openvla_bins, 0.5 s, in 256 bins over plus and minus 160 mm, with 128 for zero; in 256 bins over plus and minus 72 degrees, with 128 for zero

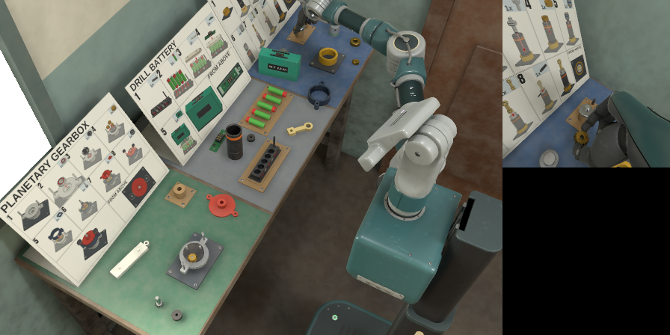R 157 -474 1754, -32 48 81, 25 -78 57, 11, tips 16 27 124, 15 63 126, 6 44 66, -10 41 59, -21 40 53. Base. Camera 1265, -2 -59 -81

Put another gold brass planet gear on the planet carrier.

128 127 124 128 128 128 0 128 128 128 128 128 128 128 128 128 128 128 128 128 128 128 128 128 128
